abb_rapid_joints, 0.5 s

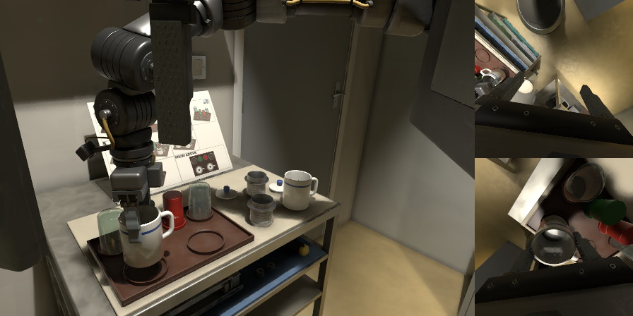R joints 95 1 -123 75 -60 13 -32, 566 -62 127, -1 0 -100, 31 -95 0, 73. L joints 138 37 -116 138 -65 29 -171, 373 241 388, 0 0 -100, 0 100 0, 110. Torso joints 871. Base. Camera 286 361 442, 22 -91 -36, -97 -24 2
T_ROB_R: MoveAbsJ [94.7,0.8,-122.6,75.0,-59.7,12.8,-31.7], vmax, fine, tool0;
T_ROB_R: g_MoveTo 73.1;
T_ROB_L: MoveAbsJ [138.0,37.0,-115.5,137.9,-65.4,28.9,-171.3], vmax, fine, tool0;
T_ROB_L: g_MoveTo 110.0;
Set_torso [870.5];
Set_base [0.0,0.0,0.0];

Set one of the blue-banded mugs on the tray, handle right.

T_ROB_R: MoveAbsJ [93.2,0.9,-123.0,74.4,-58.6,11.5,-32.1], vmax, fine, tool0;
T_ROB_R: g_MoveTo 60.9;
